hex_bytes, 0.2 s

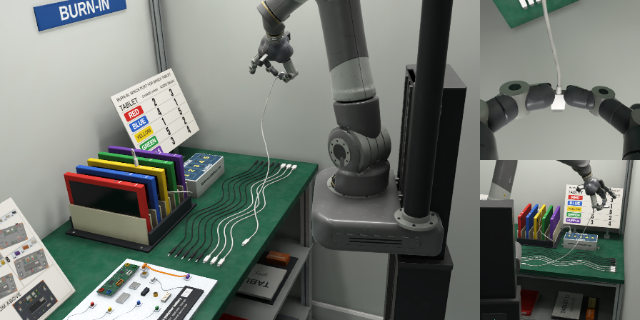R 107 461 1700, 7 86 51, -72 -31 62, 8, tips 0 -17 159, 30 95 176, 0 14 161, -30 95 176. Base. Camera 854, -2 41 91, 100 6 0

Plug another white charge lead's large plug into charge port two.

AA593186570986790EFFF800800800800800800800800800800800800800800800
